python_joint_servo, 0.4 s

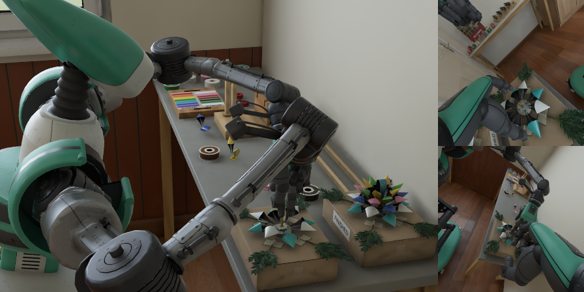R joints 144 79 -106 112 135 -80 -37, 415 -230 254, -8 8 -99, 25 97 6, 13, tips 17 27 106, 17 66 108, 6 44 74, -10 40 66, -22 39 59. L joints 117 30 -99 91 128 -59 -48, 502 -34 133, 1 -1 -100, 16 99 -1, 88, tips 15 6 124, 24 -97 126, 6 -96 125, -10 -40 66, -21 -39 59. Torso joints 153. Base. Camera 99 -1099 774, 22 88 -42, 97 -24 0
right.servo_j([2.519, 1.379, -1.854, 1.961, 2.362, -1.390, -0.642])
right.gripper.move(0.013)
right.move_thumb(0.017, 0.027, 0.106)
right.move_index(0.017, 0.066, 0.108)
right.move_middle(0.006, 0.044, 0.074)
right.move_ring(-0.010, 0.040, 0.066)
right.move_little(-0.022, 0.039, 0.059)
left.servo_j([2.044, 0.516, -1.726, 1.581, 2.230, -1.036, -0.831])
left.gripper.move(0.088)
left.move_thumb(0.015, 0.006, 0.124)
left.move_index(0.024, -0.097, 0.126)
left.move_middle(0.006, -0.096, 0.125)
left.move_ring(-0.010, -0.040, 0.066)
left.move_little(-0.021, -0.039, 0.059)
torso.move(0.153)
base.move(0.000, 0.000, 0.000)

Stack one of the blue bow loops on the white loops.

right.servo_j([2.523, 1.380, -1.851, 1.962, 2.363, -1.393, -0.640])
right.move_thumb(0.017, 0.028, 0.107)
right.move_little(-0.021, 0.039, 0.059)
left.servo_j([2.070, 0.797, -1.737, 1.697, 2.270, -1.145, -0.972])
left.gripper.move(0.051)
left.move_thumb(0.015, -0.016, 0.124)
left.move_index(0.024, -0.079, 0.125)
left.move_middle(0.006, -0.077, 0.125)
left.move_little(-0.021, -0.039, 0.060)
torso.move(0.152)
